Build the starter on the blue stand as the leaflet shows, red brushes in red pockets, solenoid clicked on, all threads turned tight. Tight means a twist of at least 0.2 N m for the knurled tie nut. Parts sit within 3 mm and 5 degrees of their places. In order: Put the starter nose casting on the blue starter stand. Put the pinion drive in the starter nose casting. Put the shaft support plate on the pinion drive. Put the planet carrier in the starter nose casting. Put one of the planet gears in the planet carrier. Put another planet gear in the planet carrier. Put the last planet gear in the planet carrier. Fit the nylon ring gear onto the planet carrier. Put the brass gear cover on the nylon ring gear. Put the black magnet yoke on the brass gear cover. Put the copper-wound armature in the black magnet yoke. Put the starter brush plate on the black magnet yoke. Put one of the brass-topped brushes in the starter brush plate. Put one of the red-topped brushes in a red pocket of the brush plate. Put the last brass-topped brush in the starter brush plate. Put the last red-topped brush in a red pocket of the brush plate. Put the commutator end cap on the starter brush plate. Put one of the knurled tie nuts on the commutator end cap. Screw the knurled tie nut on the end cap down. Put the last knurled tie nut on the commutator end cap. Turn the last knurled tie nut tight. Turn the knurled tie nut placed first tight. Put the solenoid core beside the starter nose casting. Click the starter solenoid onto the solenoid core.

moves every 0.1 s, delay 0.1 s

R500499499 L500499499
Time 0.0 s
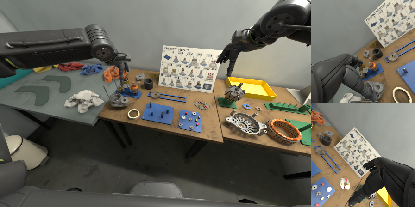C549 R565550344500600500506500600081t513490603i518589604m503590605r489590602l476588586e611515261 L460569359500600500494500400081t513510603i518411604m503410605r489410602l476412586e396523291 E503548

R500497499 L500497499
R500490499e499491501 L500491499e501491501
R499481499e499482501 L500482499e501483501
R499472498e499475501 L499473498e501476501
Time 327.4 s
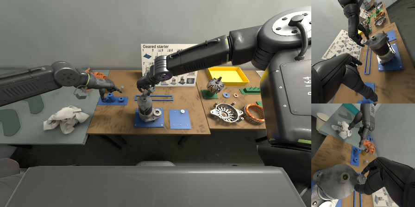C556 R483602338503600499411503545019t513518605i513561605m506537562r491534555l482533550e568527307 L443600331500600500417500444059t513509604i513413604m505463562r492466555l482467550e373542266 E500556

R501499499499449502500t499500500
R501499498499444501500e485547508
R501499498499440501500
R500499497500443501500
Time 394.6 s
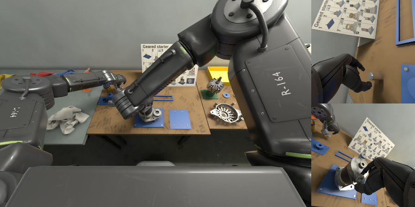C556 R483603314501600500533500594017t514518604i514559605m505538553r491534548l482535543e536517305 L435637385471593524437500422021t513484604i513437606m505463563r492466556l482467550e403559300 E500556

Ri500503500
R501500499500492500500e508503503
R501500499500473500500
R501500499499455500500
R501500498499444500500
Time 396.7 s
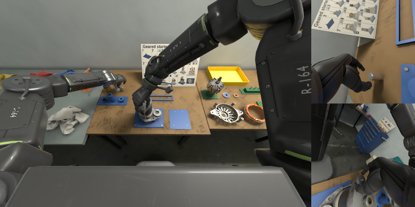C557 R482603313500600500421500439018t513518604i513561605m505537560r492534553l482533548e544507301 L435637385471593524438500422021t513484604i513437606m505463563r492466556l482467550e402559299 E500556

Rt500499500i499500500
hold
Rt500505500i500497500m500500502r500500502l500500502
Ri500496500e502503502
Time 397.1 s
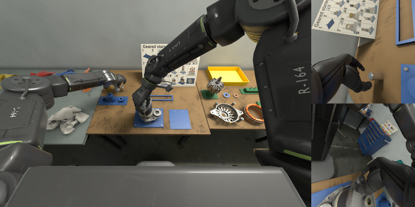C556 R483602314500600500422500437019t513518604i513561605m505537561r492534554l482533549e544508301 L435637385471593524438500422021t513484604i513437606m505463563r492466556l482467550e402559300 E500556

Rr500500501
Rt499500500i500496500
Ri500496500
Rt500503499i500499500
Rt501509498i501496499m500500499r500500499l501500499
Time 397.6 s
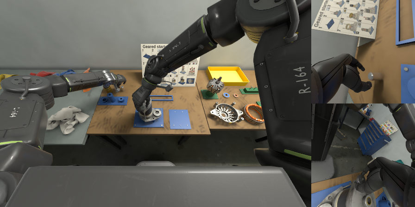C556 R482602314500600500422500437014t513520605i513556605m505537562r492534556l482533550e545508302 L435637385471593524437500422021t513484604i513437606m505463563r492466556l482467550e402559300 E500556

Rt501514496i501491497m500500497r500500497l501500498
R500500499500508500500t501515496i501489497
R500500499501526500500t501513497i501491497m500500497l501500498
R500499499501545500500t501511498i501493498m500500497r500500498l500500498
R500499499500556500500i501492498r500500498
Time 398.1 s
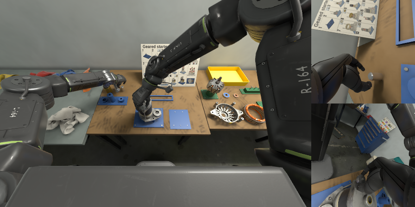C557 R482603314500600500416500446012t512522604i513555605m505537559r492534553l482533548e546507301 L435637385471593524438500422021t513484604i513437606m505463563r492466556l482467550e402559299 E500556

R500499499500560500500t502514497i501491498m500500497r500500498l500500498
R501499500500560500500t502515496i501490497r500500498
R501499500500560501500t503515496m500500498r500500498l500501498
R501499500501560501500m500500498r500500498e510513508
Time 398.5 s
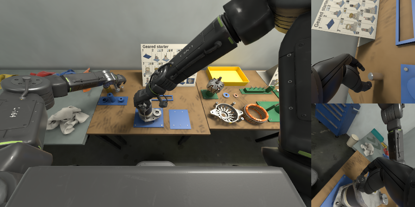C556 R482603314500600500401500513012t512521604i513555605m506537556r492534551l482533546e551502298 L435637385471593524437500422021t513484604i513437606m505463563r492466556l482467550e402559300 E500556

R501500500501560500500e514531519
R502500500500560499500m500501498r500501498l500501498e511548526
R502500499499560499500e500552526
R502500499500560500500
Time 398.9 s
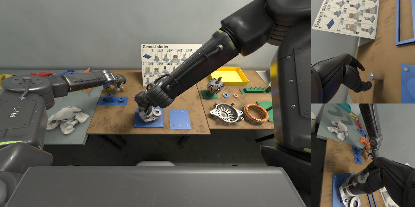C556 R482603314500600500435500576012t512522604i513555605m506537554r492534549l482534544e555510303 L435637385471593524437500422021t513484604i513437606m505463563r492466556l482467550e402559300 E500556

R502500499500560500500e454507503
R502500499501560499500r500501499
R502499498501552499500e452494493
R502499498501533499500
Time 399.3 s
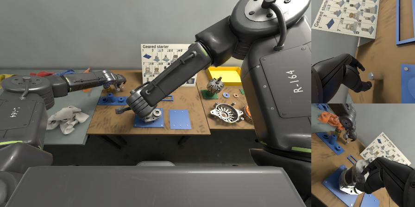C556 R483603314500600499504501600012t513522604i513555605m506538553r492535547l482535543e544518306 L435637385471593524438500422021t513484604i513437606m505463563r492466556l482467550e403559300 E500556

R502499499501515500500
hold
hold
hold
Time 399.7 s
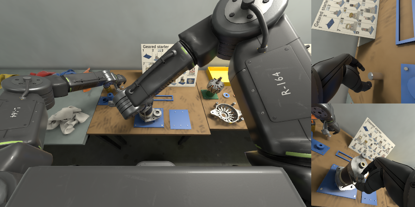C556 R483603314500600500533500594012t514523604i513556605m506538553r492535547l482535543e537517305 L435637385471593524438500422021t513484604i513437606m505463563r492466556l482467550e403559300 E500556

R501499499500500500500t499513497r499501500
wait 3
Rt500509498i501492498
Rt500503499i500498499
Rt500499500i500501500
Rt500499500i500501500
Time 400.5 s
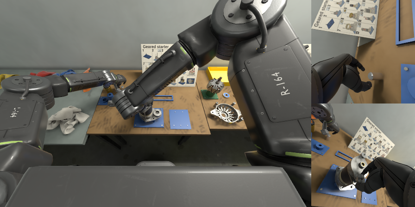C556 R483603314500600500534500594013t513522605i513556605m506538553r491536547l482535543e537517305 L435637385471593524438500422021t513484604i513437606m505463563r492466556l482467550e403559300 E500556

Rt500498500i500502500
Rt500498500i500502500
Rt500498500i500502500
Rt500497500i500501500m500500501r500499501l500500501
R501500499500495500500m500499505r500500503l500500502
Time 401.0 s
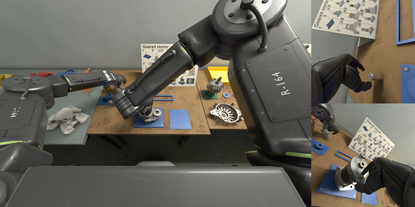C556 R483603314500600500533500594017t513519605i513559605m506538553r491536547l482535543e536517305 L435637385471593524437500422021t513484604i513437606m505463563r492466556l482467550e403559300 E500556

R501500499500477500500i500501501m500498506r500499504l501498504
R500500499500458500500t499500500m500499506l501497504e526489499
R501499498500445500500i499502501m500500505r501498503l501498504e543495502
R501500497499440500500r500498503e562518509
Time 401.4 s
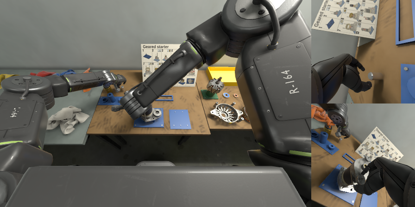C556 R483603314501600500502500600018t513517605i513560605m506536559r491535551l482533547e541516305 L435637385471593524437500422021t513484604i513437606m505463563r492466556l482467550e403559300 E500556

R501500498499440500500i500501500e570530510
R502500500500440501500r500500502
R502501499500440501500e541501494
R501501498500441501500
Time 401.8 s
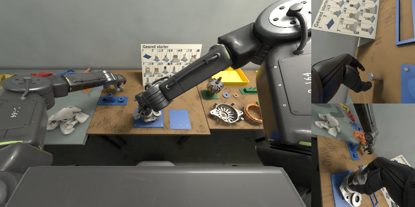C556 R482603314502600500434501575019t512517605i512561605m506537562r492533554l482533549e560521307 L435638385471593524437500422021t513484604i513437606m505463563r492466556l482467550e402559300 E500556

R500501497499448501500e492463485
R498501498499455501500
R498499502500461502500i501499500e426438469
R498495504502462503500r500500501l500500501e437459476
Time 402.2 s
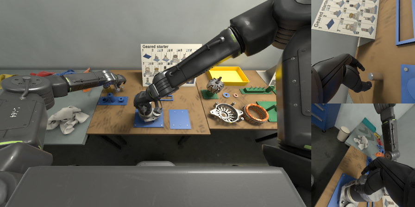C556 R482603313501600500402501521019t512517605i513562606m506537562r492534554l482533549e560510302 L435637385471593524438500422021t513484604i513437606m505463563r492466556l482467550e402559300 E500556

R503498499500459500500e464488492
R505500497499455498500e484509505
R505501498499449498500e494522515
R504501500500451498500t500502499e499528518
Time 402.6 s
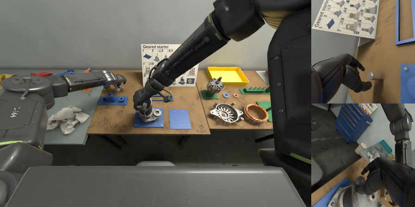C556 R482602314499600501404499471020t513517605i513561605m506537562r492534555l482533550e544501297 L435637385471593524438500422021t513484604i513437606m505463563r492466556l482467550e403559300 E500556

R503501500500466499500t500501500i499500500
R502500500
hold
hold
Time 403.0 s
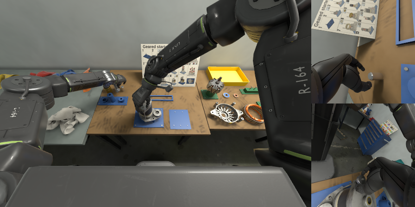C557 R483603313500600500422500437018t513518605i512561605m506537562r492534555l482533550e544508301 L435637385471593524438500422021t513484604i513437606m505463563r492466556l482467550e403559299 E500556

hold
Rt500504500i500496500
Rt500506500i500495500
Ri500494500
Rt500503499i501497499
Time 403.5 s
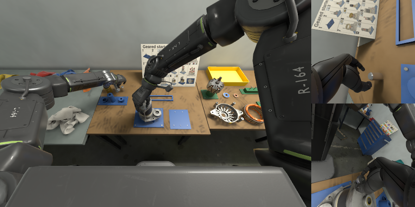C556 R483603314500600500422500437015t513520605i512558605m506537562r492534555l482533550e544508301 L435637385471593524437500422021t513484604i513437606m505463563r492466556l482467550e402559300 E500556

Rt500507498i501494498m500500499r500500499l500500499
Rt501512497i502490497m500500497r500500497l501500498
R501500499500506500500t501514496i501489497
R500500499500525500500t501512497i501492498m500500497l501500498e513495498
R500500499500545500500t500507498i500496499m500500497r500500498l500500498
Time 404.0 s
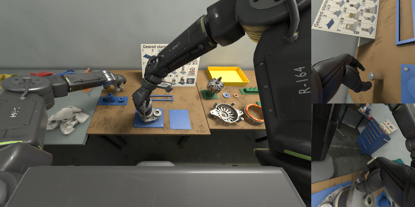C556 R483603314500600500419500441012t513522604i513555605m506537559r492534553l483533548e545508301 L435637385471593524438500422021t513484604i513437606m505463563r492466556l482467550e402559299 E500556

R500499499501558500500t501506499i500497500r500500498l500500498
R500499500501562500500t502508498i500496499m500500497r500500498l500500498
R501499500501563500500t503510498i501494499r500500498
R501499501500562501500t503511498i501493498m500500498r500501498l500501498
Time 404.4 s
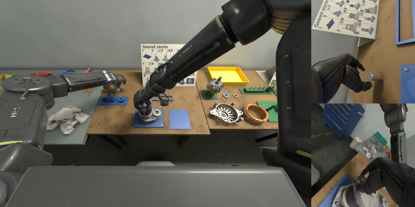C556 R482603314501600500400501505012t512521604i513555605m506537556r492533551l482533546e550503298 L435637385471593524437500422021t513484604i513437606m505463563r492466556l482467550e402559300 E500556

R501499501501562501500t503512497i501492498m500501498e513517511
R501500500501562500500t503513497i501490497r500501498e515537522
R503500500500563499500t503515496m500501498l500501499e510553528
R503500499500556499500t504515496e501556526
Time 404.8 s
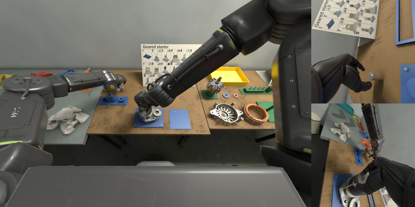C556 R482603314500600500432500573012t512521604i514554605m506538554r492534548l482534544e554507301 L435637385471593524437500422021t513484604i513437606m505463563r492466556l482467550e402559300 E500556

R503499499500537499500i501489497r499501499l500501499
Rt503513497
R502500499501505500500
hold
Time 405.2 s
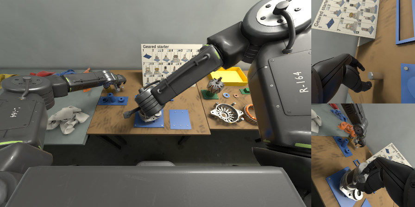C557 R483603314501600500468501595012t513523604i514556605m506538553r491535547l482535543e555521307 L435638385471593524438500422021t513484604i513437606m505463563r492466556l482467550e403559299 E500556

hold
hold
R501499499
hold
hold
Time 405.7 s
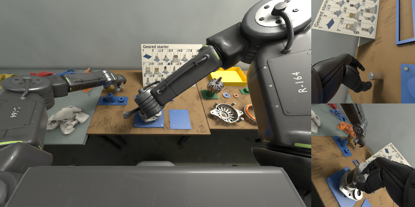C556 R483603314501600500468500595011t513523604i514556605m506538552r491535547l482535543e554521307 L435637385471593524438500422021t513484604i513437606m505463563r492466556l482467550e403559300 E500556

hold
Rt501508498i500491498
Rt500503499i500497499
Rt500499500i500501500
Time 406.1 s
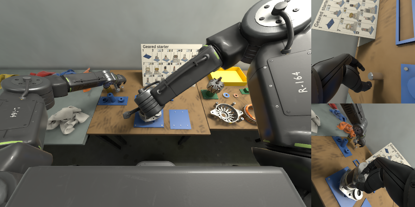C556 R483603314501600500468500595011t514523604i513557605m506538552r491535547l482535543e554521307 L435637385471593524438500422021t513484604i513437606m505463563r492466556l482467550e403559300 E500556

Rt500499500
Rt500498500i500501500
Rt500497500i500502500
R501500499t500496500i500503500
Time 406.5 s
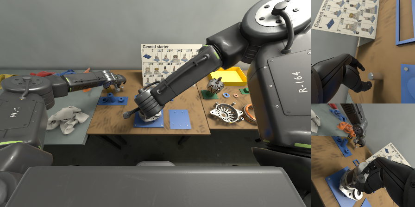C556 R483603314501600500468500595015t514521604i513559606m506538553r491535547l482535543e554521307 L435637385471593524438500422021t513484604i513437606m505463563r492466556l482467550e402559300 E500556

hold
Rm500499504r500499503l500499503
hold
R501500499499498502500r500499503l500499502
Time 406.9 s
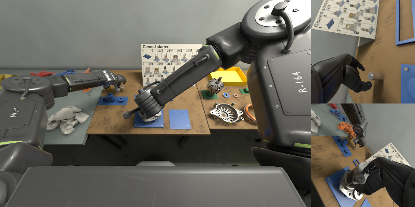C556 R483603314501600500468500595019t514518604i513561606m506537554r491535549l482534544e554521307 L435637385471593524437500422021t513484604i513437606m505463563r492466556l482467550e402559300 E500556

R502500500495488509500
R504500500491477517500
R506501501487468522500e564516492
R506502501485466522500e551508489
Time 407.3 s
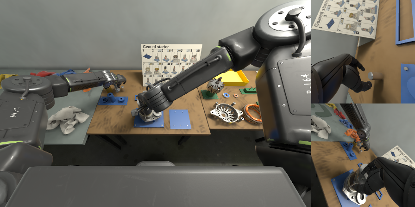C556 R483603314489599492452502588019t514518604i513561605m506537556r491534551l481534546e563523307 L435637385471593524437501422021t513484604i513437606m505463563r492466556l482467550e403559300 E500556

R504502501485471519500e526494490
R501502501487478514500i500499500e500480493
R498502500489482511500t499499500
R497500503491485510500e448452493
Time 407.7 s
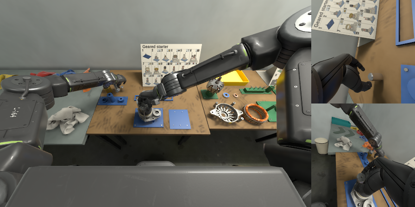C556 R483603314475592470425501566019t514518604i513562605m506537556r491534551l481534546e574522304 L435637385471593524438500422021t513484604i513437606m505463563r492466556l482467550e402559300 E500556

R500500504493489507500e460470496
R503500501495493503500m500500501r500500501l501500501e479489499
R504500499497496500500m500500503r500500502
R503500499m500499504r500499502l500500502
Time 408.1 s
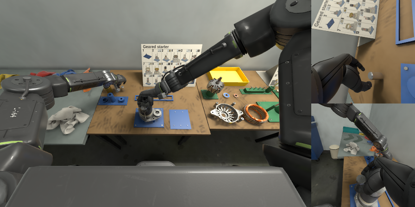C556 R483603314472587459417500556020t513517604i513561605m506537557r491534551l482534546e563511302 L435638385471593524438500422021t513484604i513437606m505463563r492466556l482467550e403559300 E500556

Ri499500500r500500502
Rm500500502r500500502
Rl501500501
Ri500501500
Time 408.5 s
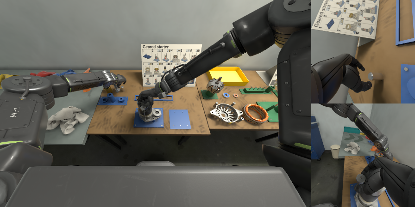C556 R483603314473587459417500556019t513517604i513561605m506536561r491534554l481534548e561511302 L435638385471593524438500422021t513484604i513437606m505463563r492466556l482467550e402559300 E500556

Ri500501500
Rl500500501
Rt499505500i499496500m499500501r500500501l500499502
R500500499500500501500
R499500499i500495500e504506502
Rt500504500i500494500m500500501e503505502
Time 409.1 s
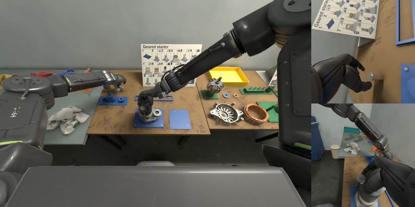C556 R483603315472587459417500556014t512521604i512559605m505536562r491534555l482533550e561511302 L435638385471593524438500422021t513484604i513437606m505463563r492466556l482467550e403559300 E500556

Rt500499500
Ri500494500
R501500499500504500500t501510497i502489497l500500499
R501501498500510500500t503523493i504478492m500500498r500500498l501500498
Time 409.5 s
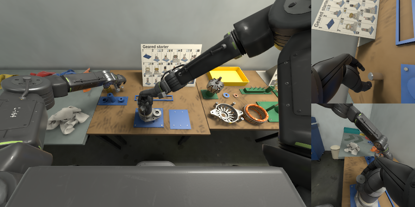C556 R482603315472587459417500556014t512520605i512556606m505536562r491534555l482532550e562512302 L435637385471593524438500422021t513484604i513437606m505463563r492466556l482467550e402559300 E500556

R502501497500516500500t504533486i506470484m500500497
R502500497500519500500t503526491i503477490r500500497l501500498
R502500497500520500500m500500497l501500498
R502500497500520500500t505528489i503474488m500500497r500500498
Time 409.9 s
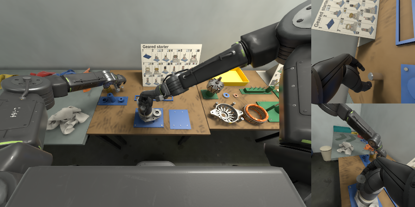C556 R482603314465587465429500570010t511523604i515554605m505536560r492534553l483533548e572520303 L435637385471593524437500422021t513484604i513437606m505463563r492466556l482467550e402559300 E500556

R502500497500521500500t507530487i503471485r500500498l500500498
R502499498500521501500i502470485m500500497r500500498l500500498
R502500498501521501500r500500498
R502500498501521501500t510528488i504470485m500500498r500500498l500501498
